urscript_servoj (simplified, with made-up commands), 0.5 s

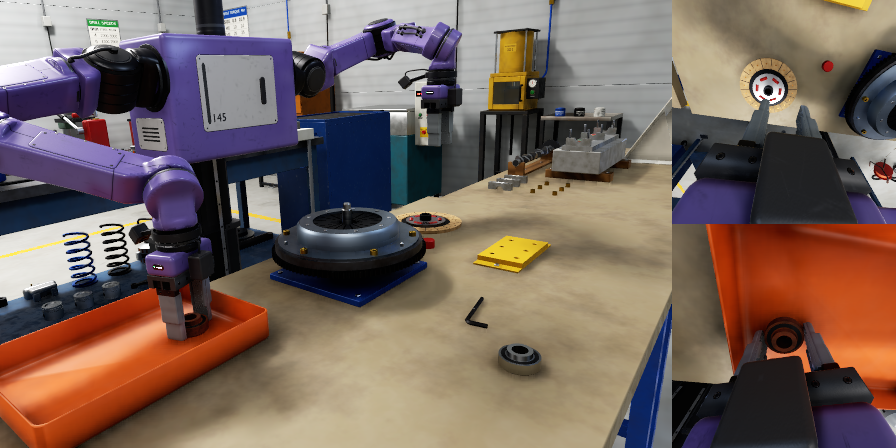R joints 56 83 95 127 -87 -83 51, 354 -319 18, 0 0 -100, 34 -94 0, 54. L joints 164 71 18 122 -44 -97 66, 410 345 222, 0 -1 -100, 0 -100 1, 40. Torso joints 789. Base. Camera 983 -679 361, -64 72 -28, 76 65 -5
right: servoj([0.9804, 1.4527, 1.6583, 2.2209, -1.5241, -1.4462, 0.8964])
right: rq_move(109)
left: servoj([2.8609, 1.2452, 0.3064, 2.1253, -0.7734, -1.6995, 1.1454])
left: rq_move(145)
set_torso([0.789])
set_base([0.000, 0.000, 0.0000])

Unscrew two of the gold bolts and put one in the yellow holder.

right: servoj([1.0402, 1.5003, 1.7036, 2.2838, -1.4103, -1.5423, 0.9238])
right: rq_move(76)
left: servoj([2.4811, 0.8830, 0.5841, 2.0549, -0.7706, -1.3814, 1.2462])
left: rq_move(196)
set_torso([0.788])
